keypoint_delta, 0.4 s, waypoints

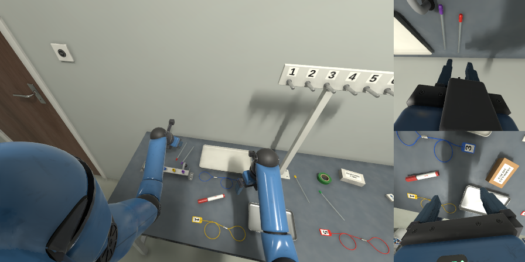R 223 713 375, -5 100 5, 97 3 24, 94. L -110 750 671, 26 80 54, -88 -2 47, 34. Base. Head 28 44. Camera 855, 0 70 71, 100 0 0

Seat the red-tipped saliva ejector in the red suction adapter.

R500500500 L509501503488503497492501507 B500500500
